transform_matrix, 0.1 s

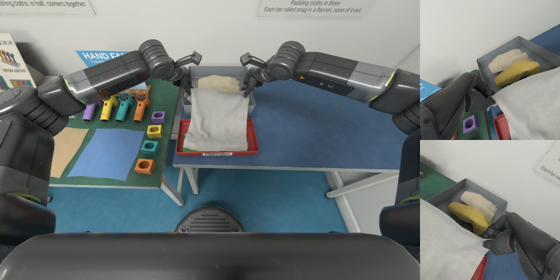R 574 -146 975, 0 21 -98, 100 0 0, 0, tips 16 36 126, 24 49 125, 7 49 127, -10 43 56, -22 42 51. L 575 86 977, 0 -21 -98, -100 0 0, 0, tips 15 -44 125, 25 -48 125, 6 -49 125, -10 -43 56, -22 -42 51. Base. Head 0 55. Camera 82 0 1379, 54 0 -84, 0 -100 0
right matrix: 0.003 1.000 0.004 0.574 0.978 -0.004 0.210 -0.146 0.210 0.003 -0.978 0.975; gripper: 0.000; thumb: 0.016 0.036 0.126; index: 0.024 0.049 0.125; middle: 0.007 0.049 0.127; ring: -0.010 0.043 0.056; little: -0.022 0.042 0.051
left matrix: 0.000 -1.000 0.000 0.575 -0.979 0.000 -0.205 0.086 0.205 0.000 -0.979 0.977; gripper: 0.000; thumb: 0.015 -0.044 0.125; index: 0.025 -0.048 0.125; middle: 0.006 -0.049 0.125; ring: -0.010 -0.043 0.056; little: -0.022 -0.042 0.051
base: 0.000 0.000 0.000
head: 0.001 0.961

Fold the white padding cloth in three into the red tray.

right matrix: 0.003 1.000 0.003 0.570 0.978 -0.004 0.210 -0.145 0.210 0.003 -0.978 0.976; thumb: 0.020 0.079 0.103; index: 0.018 0.032 0.115; middle: 0.003 0.029 0.113; ring: -0.011 0.043 0.056; little: -0.022 0.041 0.051
left matrix: 0.013 -1.000 0.002 0.571 -0.979 -0.013 -0.205 0.086 0.205 0.001 -0.979 0.978; thumb: 0.021 -0.083 0.102; index: 0.017 -0.031 0.116; middle: 0.004 -0.032 0.114; ring: -0.011 -0.043 0.056
head: 0.001 0.959
